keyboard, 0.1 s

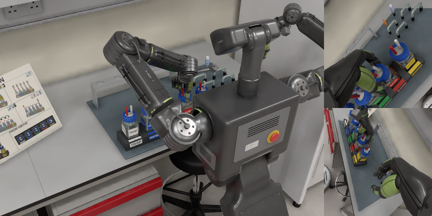R 367 754 1323, -1 100 0, -97 -1 26, 24, tips 15 27 124, 24 66 125, 6 66 126, -10 40 66, -22 39 60. L 82 891 1268, 0 100 -1, 18 -1 -98, 46, tips 15 -16 124, 24 -78 125, 5 -78 125, -10 -40 60, -21 -40 54. Base. Camera 1038, -1 60 80, 100 2 0

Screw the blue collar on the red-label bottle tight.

L> d1 e8 x15 ring 0 -1 -1 little 0 -2 -1
